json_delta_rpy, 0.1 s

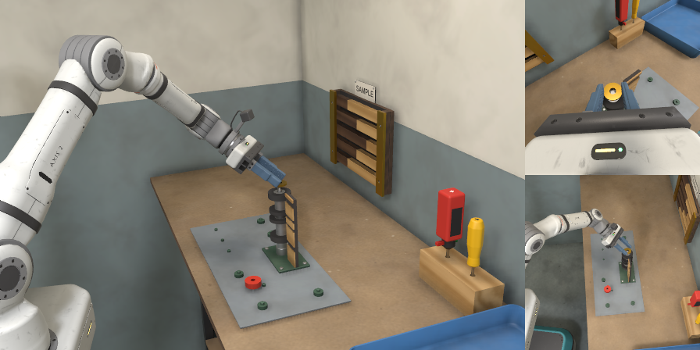R 583 427 1032, 74 -31 -60, -39 -92 0, 32. Base. Camera 424 -828 1520, 9 93 -35, 99 -12 -5

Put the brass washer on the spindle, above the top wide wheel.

{"arm": {"position": {"x": 0.0, "y": -0.1, "z": -5.4}, "grip": 0.00}}
